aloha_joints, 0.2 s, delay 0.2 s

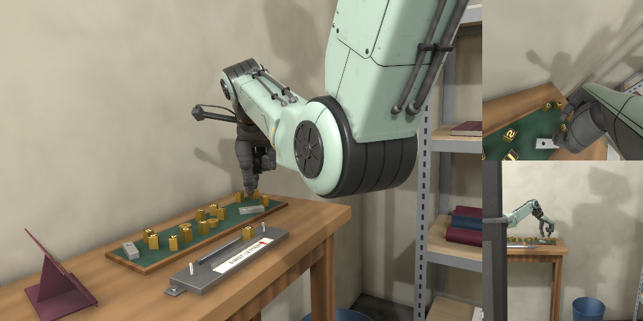R joints 50 20 89 -19 -75 32, 451 -515 67, 3 -1 -100, 13 -99 2, 12, tips 19 34 149, 21 78 150, 8 53 89, -14 48 79. Torso joints 694. Base. Camera 153 254 285, 38 -91 -19, -93 -37 -6
[0.875, 0.352, 1.547, -0.325, -1.317, 0.563, 0.11, 0.019, 0.034, 0.149, 0.021, 0.078, 0.150, 0.008, 0.053, 0.089, -0.014, 0.048, 0.079, 0.694, 0.000, 0.000, 0.000]

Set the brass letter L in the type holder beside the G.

[0.837, 0.571, 1.178, -0.545, -1.350, 0.960, 0.11, 0.020, 0.034, 0.149, 0.021, 0.078, 0.150, 0.007, 0.053, 0.088, -0.014, 0.049, 0.079, 0.694, 0.000, 0.000, 0.000]
